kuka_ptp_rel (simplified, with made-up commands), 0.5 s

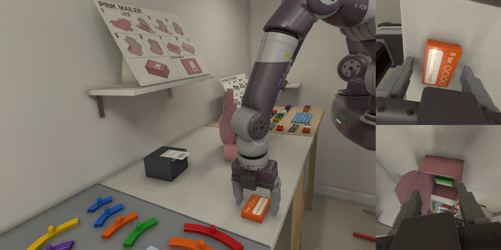R joints 32 5 33 115 62 47 -2, 390 -222 977, 35 54 -76, -91 -1 -42, 60. L joints 34 33 30 96 14 30 32, 363 361 826, -4 -17 -98, 98 -19 0, 80. Torso joints 687. Base. Camera 300 879 1181, 40 -88 -27, -92 -39 -8

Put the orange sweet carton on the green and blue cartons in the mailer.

L: PTP_REL {A1 -0.06, A2 1.02, A3 0.35, A4 -0.61, A5 0.28, A6 -0.67, A7 -0.52}
